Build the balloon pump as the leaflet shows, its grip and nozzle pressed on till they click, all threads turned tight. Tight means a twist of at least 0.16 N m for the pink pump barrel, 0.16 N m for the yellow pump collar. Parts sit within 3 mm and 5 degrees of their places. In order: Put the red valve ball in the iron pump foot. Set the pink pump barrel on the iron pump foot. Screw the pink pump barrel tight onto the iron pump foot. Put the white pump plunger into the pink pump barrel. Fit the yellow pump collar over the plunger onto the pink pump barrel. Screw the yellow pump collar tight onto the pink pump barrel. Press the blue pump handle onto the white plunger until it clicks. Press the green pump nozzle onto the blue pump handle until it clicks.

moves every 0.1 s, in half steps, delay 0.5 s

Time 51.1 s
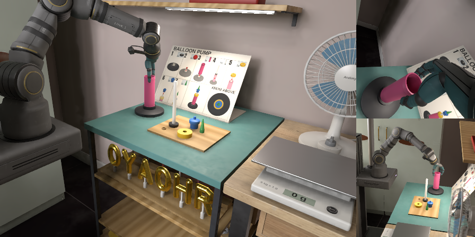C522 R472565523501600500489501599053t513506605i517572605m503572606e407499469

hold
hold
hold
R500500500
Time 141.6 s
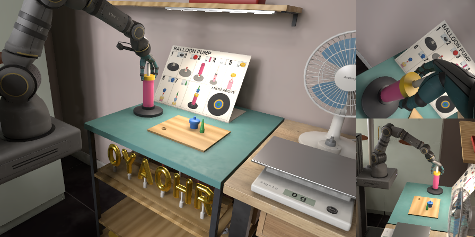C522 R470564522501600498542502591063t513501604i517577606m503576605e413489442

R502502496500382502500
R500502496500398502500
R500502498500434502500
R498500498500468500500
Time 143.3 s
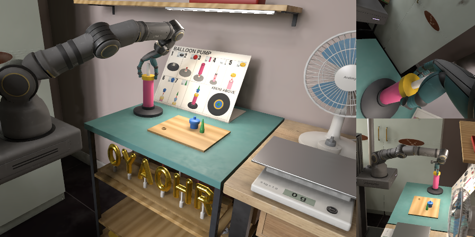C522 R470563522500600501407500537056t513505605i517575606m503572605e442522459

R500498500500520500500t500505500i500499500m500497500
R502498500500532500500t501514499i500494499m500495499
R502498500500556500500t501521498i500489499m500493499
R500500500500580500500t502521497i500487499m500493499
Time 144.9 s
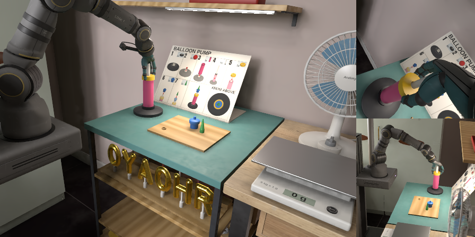C522 R470563522500600499539501592048t512509605i518570605m504569605e417491441

R506500498498596496500
R504500498498566496500
R504500498498534498500
hold
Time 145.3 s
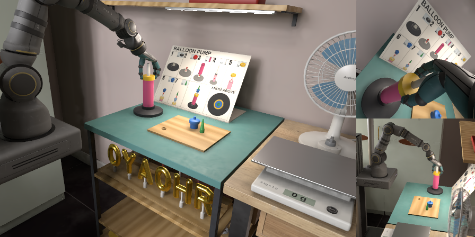C522 R470563523499600500586501551048t513509605i518569605m504569605e405488448

hold
hold
R504500498498516500500t501526495i499486498m500492498
R504500498498534500500t502527494i499485498
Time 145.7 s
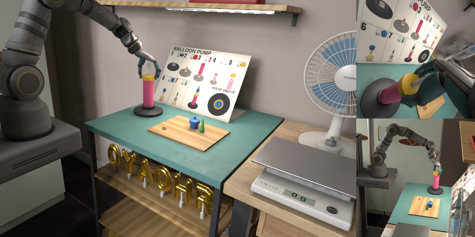C522 R470563523500600501600500503048t513508605i518569605m504569605e404490456

R504500498498546500500
R504500498498548500500
R504500498498546500500
R504500498498540500500
R504500498498526500500
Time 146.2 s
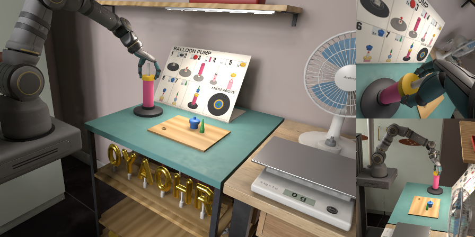C522 R470563523500600501600500498048t513508605i518569605m504569605e404491457

hold
hold
hold
R504500498498518500500
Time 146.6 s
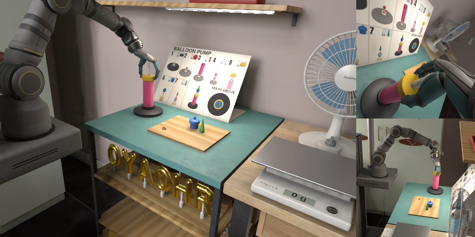C522 R470563523500600501596501471048t513508604i518569605m504568605e405494463

R504500498498534500500e517522523
R504500498498546500500
R504500496500548500500
R504500496500546500500
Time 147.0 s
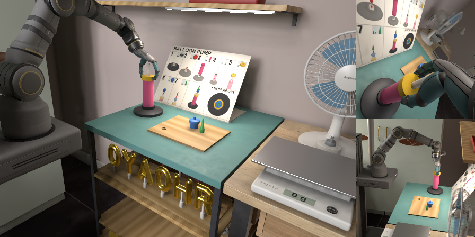C522 R470563523500600500592500460048t512508604i518569605m504568605e406496465

R502500496498542500500
R502500496498528500500
Rt508527495
hold
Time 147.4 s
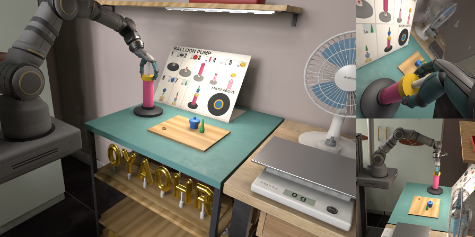C522 R470563523500600500584500446048t511508604i518568605m504568605e408499468

hold
R502500496498514502500t510528495
R502500496498528502500
R502500496500536502500
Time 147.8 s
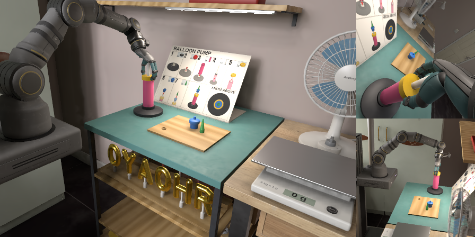C522 R470563523500600500569500427047t508508604i518568605m504569605e410504473

R502500496500534500500
R502500496500522500500
Rt512528495
R502500496498506502500
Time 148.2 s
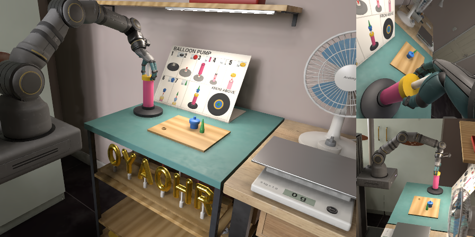C522 R470563523500600500567500425047t509508604i518568605m504569605e411504474

Rt515528495i497486498
hold
hold
R502498496t512521497i498489499m499493499
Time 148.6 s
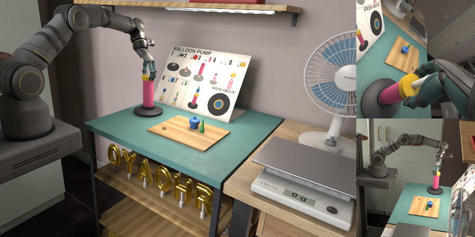C522 R470563523500600501552500415047t507508604i519568605m504569605e413509477

R500498498500502500500t504507500i499496500m500498500
Rt500499500i500501500m500501500
Rt500499500i500501500m500501500
Rt501499500i500502500m500502500
R502494500500500500500t501498500i500502500m500503500
R502472500500494500500t502494500i500506500m500506500
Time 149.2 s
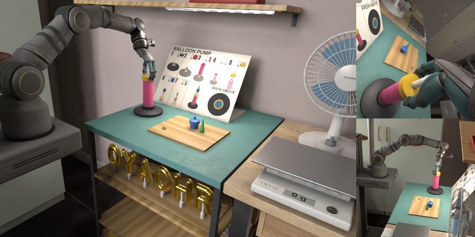C522 R470563523500600500551500414047t508508604i519568605m504569605e413509477

R506442498502486498500t504489500i500510500m500511500
R514410497504478496500t504489500i499513500m499513500
R526394495506470494500m499508500
R553404488506462492500t502497501
R575432481508458490500m500501500
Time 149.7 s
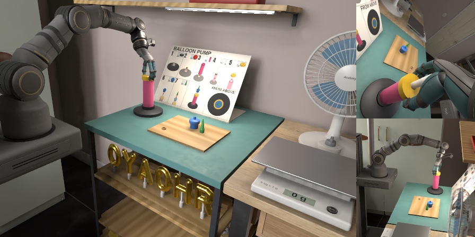C522 R470563522500600500551500414053t507505604i519570605m504571605e413509477

R597472468508456492500
R608504456508456494500
R612528442506458494500t501501500
R609540434506458496500
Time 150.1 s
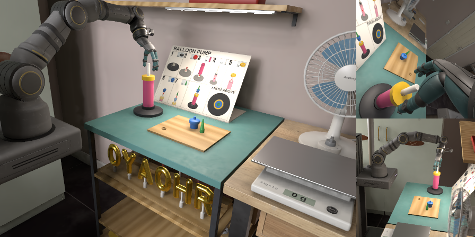C522 R472550522502600502560501420077t511494604i518584606m504584605e412505474

R603548428504458496500
R597552424506456496500
R587556421506454496500
R577558421508454498500
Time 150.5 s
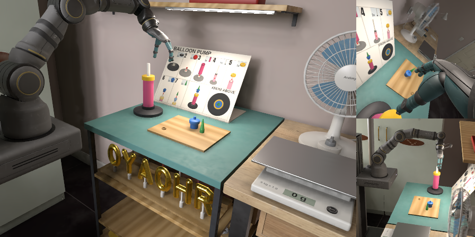C522 R488542518505600508579501439079t512493604i518585605m504585605e414500467

R563558424510456498500
R551556430510458498500
R538552439512460498500
R528548445512462498500
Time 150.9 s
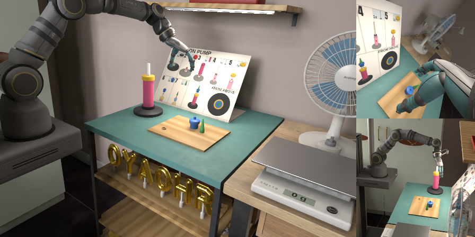C522 R506550506505599512592500461078t513494604i518585605m504585605e418497459

R520544453512464500500
R514542457512464500500
R508544460514464503500
R505548462514464503500
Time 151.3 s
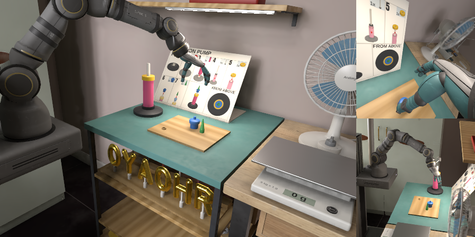C522 R518560493501598518599501488078t513494604i518585605m504585605e423497449

R501548466516464503500e542544412
R499550472514466503500e539550415
R497546482512470502500
R496540494510478502500
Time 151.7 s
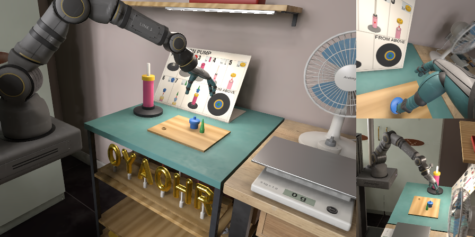C522 R522568484497597524599501510078t513494604i518585605m504585605e429498439

R496526500506486502500
R498514502
hold
hold
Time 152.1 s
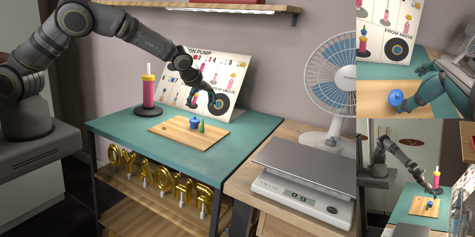C522 R522577478489595531595501532078t513494604i518585605m504585605e436505424

hold
R496518508t500504500i500498500m500497500
R493536514t500506500i500496500m500495500
R491548518t500506500i500496500
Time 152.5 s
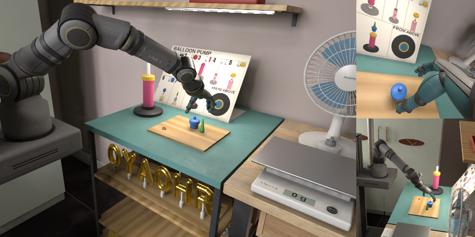C522 R521582477485593533591500541078t513494604i518585605m504585605e440510418

R491548518t500506500i500496500m500495500
R491542516t500506500i500496500m500495500
R494534512t500506500i500496500m500495500
R498520508t500506500i500496500m500495500
Rt500505500i500496500m500495500
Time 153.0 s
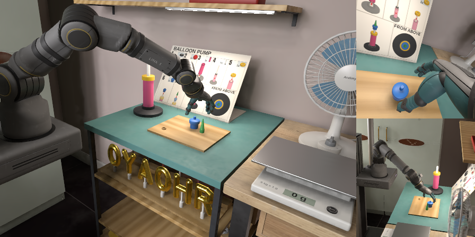C522 R521585478485593533591500541072t513498604i518583606m504582605e441511418

R500502502t500505500i500496500m500495500
Rt500505500i500496500m500495500
Rt500505500i500496500m500495500
Ri500496500m500495500
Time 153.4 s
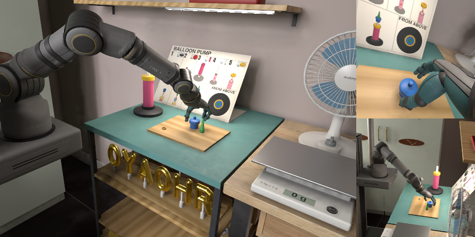C522 R520593481485593533591500541060t513505604i518577606m504576605e443514419

Rt500504500i500496500m500495500
Ri500496500m500495500
Rt500503500i500495500m500495500
Rt500499500i500495500m500499500
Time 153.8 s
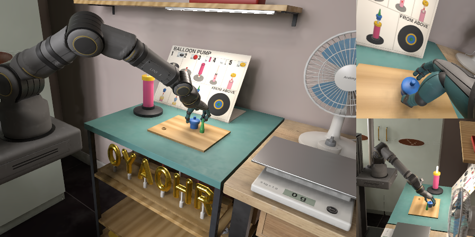C522 R519594481485593533591500541048t513510604i518573606m504570605e443515420

Ri500495500
Ri500494500
Rt500503500i500498500m500498500
Rt500509499i500496499m500497499
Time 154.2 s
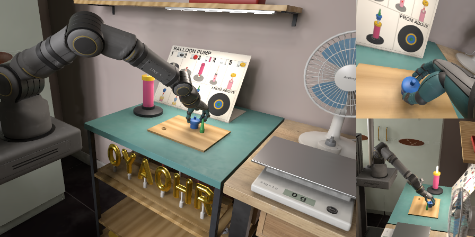C522 R519594481485593533591500541039t513515604i518568606m504565605e443515419

Rt501512499i500495499m500496499
hold
Rt501511498i500493499m500496499
R500494502
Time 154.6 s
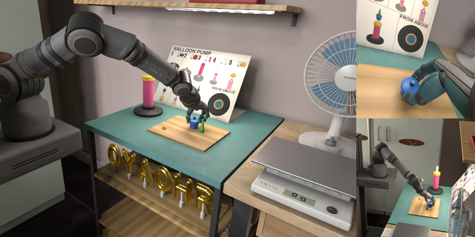C522 R519594481485593533591500541038t513513604i518562606m504564605e443515419

R494474504500498500500t500510498
R486448507500494500500
R465424519500488500500
R443412530500482500500
R424410543500478500500
R416414549500476500500
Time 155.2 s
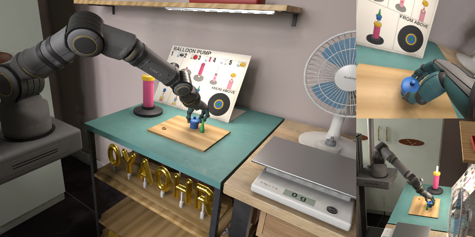C522 R519594481484593533591500541035t513515604i518563606m504562605e443515420

R416416553500474500500t501512498i499492498m500495499
R420414553500474502500t501514498i499491498
R424410555500474502500
R428408557500478502500
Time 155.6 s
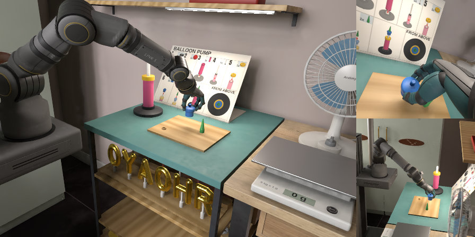C522 R513581485482593532588500548035t513515604i518562606m504562605e438508419

R431408563500482500500m500495499
R433410567500486500500t502514497
R433414573
R431422575
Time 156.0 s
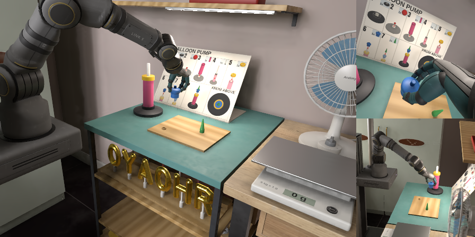C522 R498565494478593529579500561034t513515604i518562605m504562605e429499420

R435434575t501512498i500492499m500496499
R439448572t500514498
R454474558500498500500t500512498
R466498541t500511498i499493498
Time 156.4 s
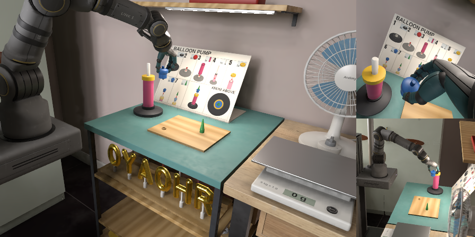C522 R485549505475593526572500569034t513515605i518562605m503562605e420492424

R483508521t500510498
R494506510i499494499
hold
hold
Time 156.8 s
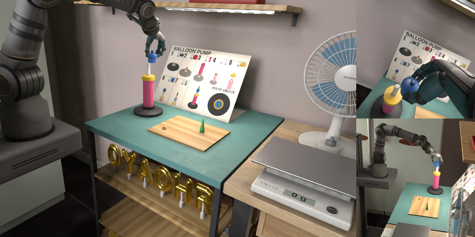C522 R475539516475593526572500570034t514515604i518562606m503562605e413488431

hold
hold
hold
R502502500
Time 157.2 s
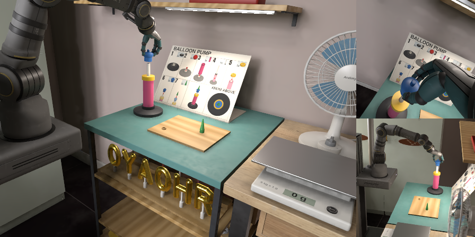C522 R470539522474593526571500570035t513515604i517563605m503562605e412488433

hold
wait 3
R502504500
R502508500
R502512500
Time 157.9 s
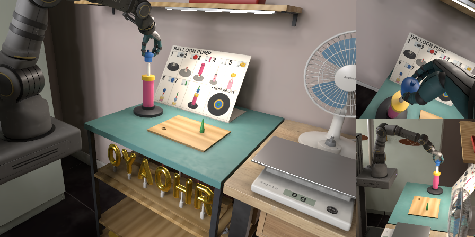C522 R471539522474593526571500570035t513515604i517563605m503562605e412488433

R500512500
R500512500
R500512500
R502512500
R502512500
R502512500
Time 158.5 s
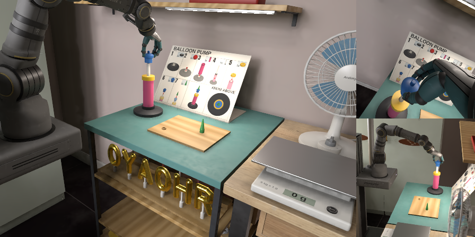C522 R471540522474593526571500570035t513515604i517563605m503562605e413488433

R500512500
R500512500
R500514500
R500514500t499510498
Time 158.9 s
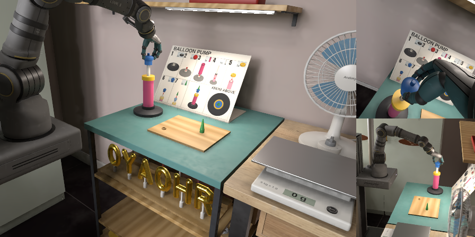C522 R471543522474593526571500570035t513515604i517563605m503562605e413488433

R502500500t499512498i500492499m501496499
Rt499513498
hold
hold
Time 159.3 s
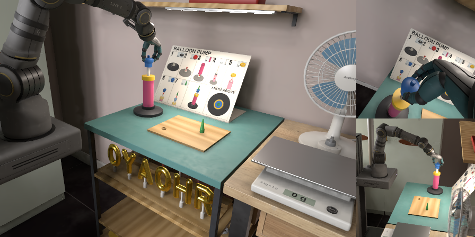C522 R471545522474593526571500570035t513515604i517563605m503562605e414489432

hold
hold
hold
R500502500t501522494i499486496m500492498
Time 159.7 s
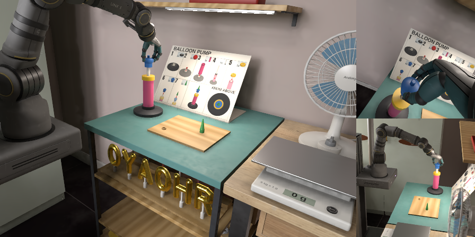C522 R471545522475593526571500570034t513515604i518562606m504562605e414489432

R500504500t502533488i499478493m500488496
R500506500t503535488i499478493
R502508500t503535487i499477492m500487496
R502512500
R502516500
R502520500
R502524500
R500528500
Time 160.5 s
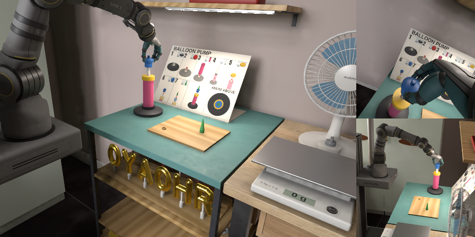C522 R471545522475593526571500570033t513516604i518562605m504561605e414489432

R500528502
R502528500
hold
hold
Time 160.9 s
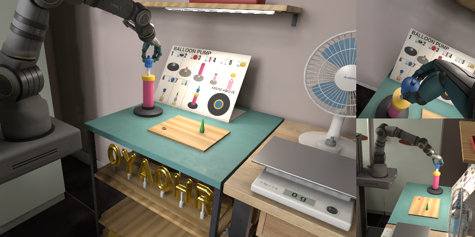C522 R471545522475593526571499570033t513516604i517562605m503561605e414489432

hold
R500522500t500518496i500488498m500494499
R500518500t499500500i500500501m500500501
R500512500t499499500i500501500m500501500
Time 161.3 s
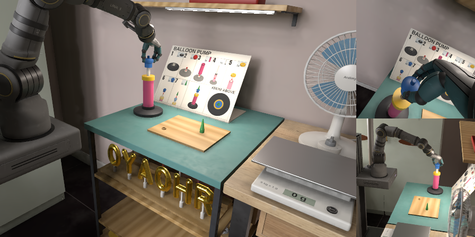C522 R471546522475593527571499570033t515516604i517562605m503561605e414489432

R502502500t499499500i499501500m500502500
R502488500t499499500i499501500m500503500
R502486498t500498500i500502500m500503500
Rt499492500i500508500m500508500
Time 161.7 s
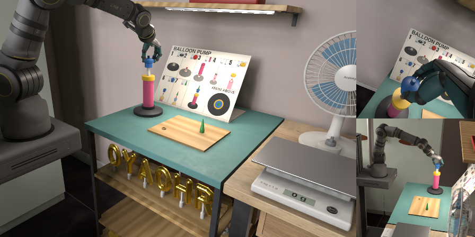C522 R471546522475593527571499570033t516516604i517562605m503561604e415489432

R504492498t498488500i500513500m500513500
R512478488504504502500t498491500i500509500m500511500
R527464473508512504500
R550470448516520511500t499499500
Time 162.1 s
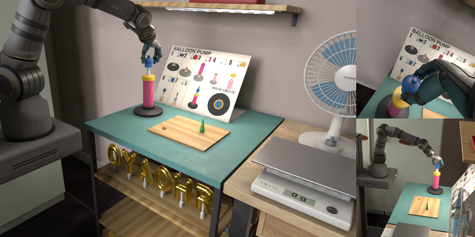C522 R471546522474593526571500570038t516513604i517565605m503563605e414489432

R571492427521524517500t499500500
R581524413525528519500
R580548411525532519500
R569562415521538515500
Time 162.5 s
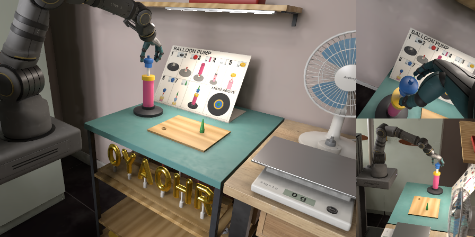C522 R471544521474593526572500570059t514503604i517576606m503574605e414489432

R559566420520540511500e518518449
R549564426516542507500e510514452
R543562430512544504500e506514456
R539558431510546504500
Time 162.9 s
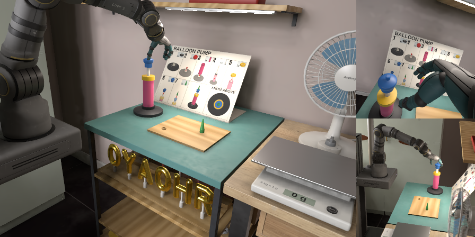C522 R482542510471587540580499559061t513502604i517576606m503576605e415489427

R537558433508546502500
R537556433508546502500
R539556431508544500500
R541558430508544500500
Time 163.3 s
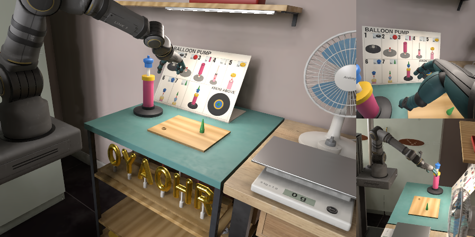C522 R493553496476579557592499539061t513502604i517576606m503576605e418492418

R543558426508546500500
R547560424508546500500
R553562424508546498500
R555564432508542498500
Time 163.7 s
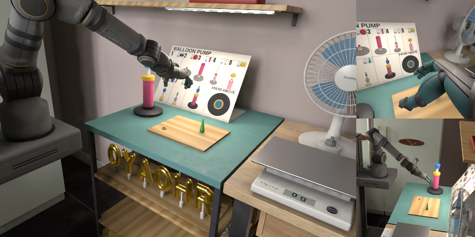C522 R501563484492575566599500512061t513502604i517576606m503576605e419495411

R554562444508538496500
R545554468508530496500
R534544489506522498500
R520526503504514498500
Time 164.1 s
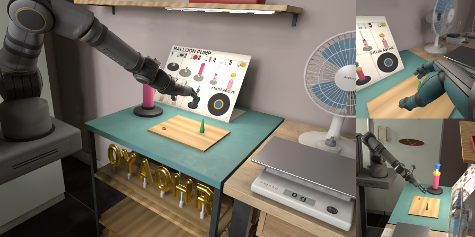C522 R509573471511571570599500484061t513502604i517576606m503576605e422501402

R508512506
hold
R500500502
hold
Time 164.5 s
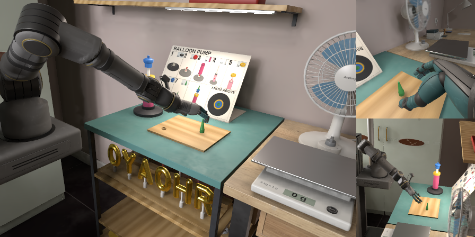C522 R518584461528567569592500462061t513502604i517576606m503576605e429513394

hold
hold
hold
R500498502
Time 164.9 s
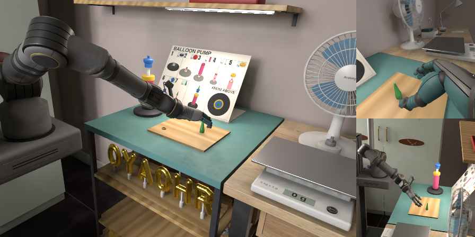C522 R521587461533565568590500456061t513502604i517576606m503576605e432518394

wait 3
R505512514t500503500i501498500m500497501
R511524524t500505500i501496500m500495501
R515532535t500505500i500496500
R517534535t500505500i500496500m500495500e533538515
R517532535t500505500i500496500m500495500e531536515
R515530531t500505500i500496500m500495500e527532515
R513524525t500505500i500495500m500494500e521524515
R509518520t500504500i500495500m500494500e516518513
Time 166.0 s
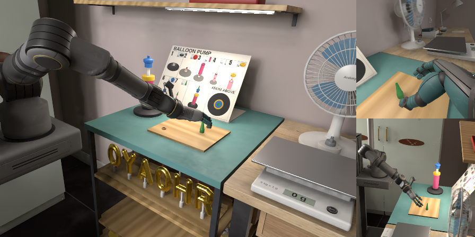C522 R522589463533565568590500456057t513504604i518575606m503574606e434519394

Rt500504500i500495500m500494500e510512508
R502504506t500504500i500495500m500494500
Rt500504500i500494500m500494500
Rt500504500i500494500m500494500
